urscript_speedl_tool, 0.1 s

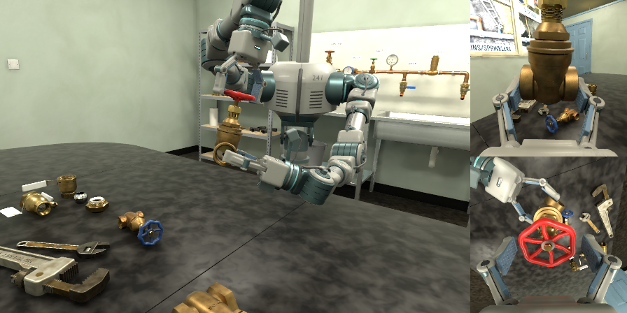R 5 47 686, -21 97 -10, -76 -22 -62, 92. L -12 168 673, -94 -34 -1, -5 9 99, 71. Base. Camera 396, 1 25 97, 100 -3 0

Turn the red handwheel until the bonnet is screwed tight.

speedl(in_tool([-0.002, -0.003, -0.003, 0.01, 0.02, -1.76]), a=5) # right
rq_move(0) # right
speedl(in_tool([0.000, 0.000, 0.000, 0.00, 0.00, 0.00]), a=5) # left
rq_move(93) # left
set_base([0.000, 0.000, 0.00])
